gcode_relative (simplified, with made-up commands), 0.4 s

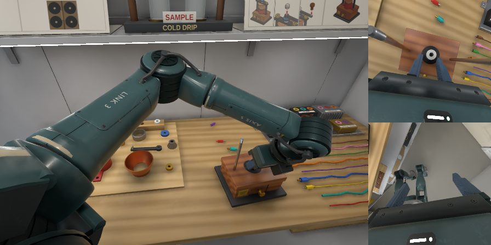R 291 -299 1080, 0 0 -100, 0 -100 0, 110. L 505 71 867, 32 34 -88, 73 -68 0, 34. Base. Head 35 35. Camera 102 50 1259, 67 46 -58, 57 -82 0

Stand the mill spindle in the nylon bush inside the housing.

T2 G91 G1 X-74.6 Y20.9 Z3.6 A0.1 B0.2 C-0.7 S34.3
